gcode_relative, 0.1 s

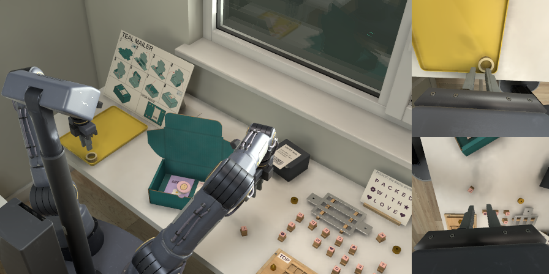R 464 -257 183, 0 0 -100, 100 1 0, 26. L 383 428 66, 0 0 -100, -14 -99 0, 21. Base. Camera -485 -746 1343, 61 44 -66, 58 -81 0

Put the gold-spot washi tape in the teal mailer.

T2 G91 G1 X-0.3 Y0.2 Z-6.8
